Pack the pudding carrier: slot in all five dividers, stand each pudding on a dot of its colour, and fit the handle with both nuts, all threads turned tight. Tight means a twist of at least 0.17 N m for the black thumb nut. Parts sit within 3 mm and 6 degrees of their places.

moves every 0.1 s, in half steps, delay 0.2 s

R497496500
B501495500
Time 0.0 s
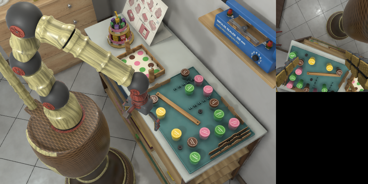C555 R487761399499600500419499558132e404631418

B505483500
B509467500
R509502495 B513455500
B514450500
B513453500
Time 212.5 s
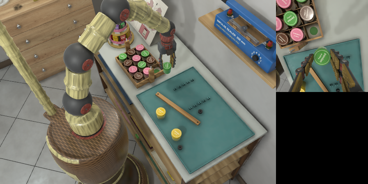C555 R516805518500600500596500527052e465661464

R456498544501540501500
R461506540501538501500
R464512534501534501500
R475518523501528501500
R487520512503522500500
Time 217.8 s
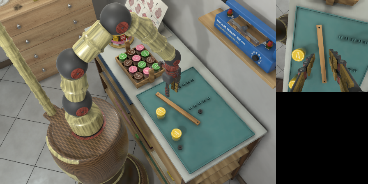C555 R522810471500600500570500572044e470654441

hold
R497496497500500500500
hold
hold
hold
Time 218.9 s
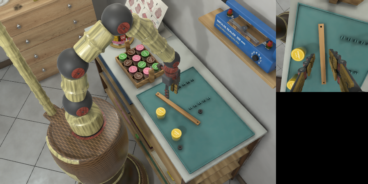C555 R521812470500600499568500573044e470655441

hold
R512504486
R526514472
R538528461
R541540459
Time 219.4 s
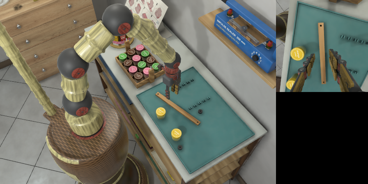C555 R524813468500600500568500573044e473657441

R528556471
R510566488
R497566497
R494556500
R497540500
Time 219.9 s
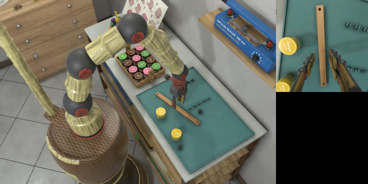C555 R530827462499600500568501573044e482665440

R499526499
R499510499
hold
R497496500
R496496501500500500460
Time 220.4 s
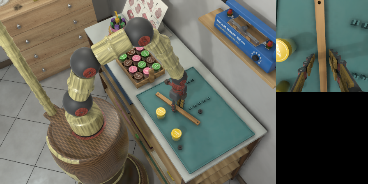C555 R530835462500600500568500573044e488672443

R497498500500500500460
R497498500500500500460
hold
hold
R499496499500500500460
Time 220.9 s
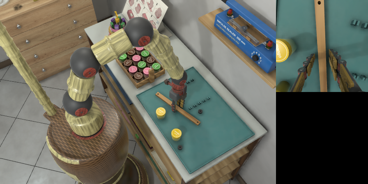C555 R530836462500600500568501573043e488672443

hold
hold
R497496500
hold
hold
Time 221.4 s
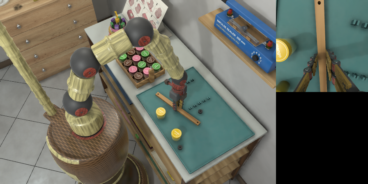C555 R530835462500600499568501573023e488672443

hold
R497474500
R496452501
R489428505501502499500
R476418512500504500500
R458412526500506500500
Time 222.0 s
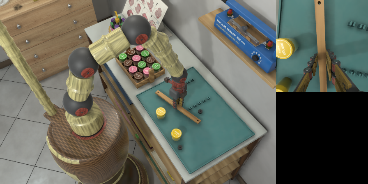C555 R530829462500600500568500573023e485669442

R444416540499508501500
R432426551499508501500
R426438559500506503500
R422448566501506501500
R423456570501506501500
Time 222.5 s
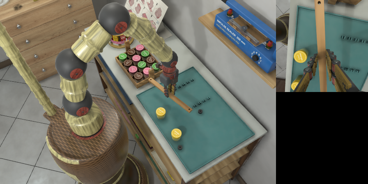C555 R515808473501600499573500569023e465652441

R423462576501506501500
R427466580503506503500
R431468585503508503500
R437468587501508501500
R442468593501506501500
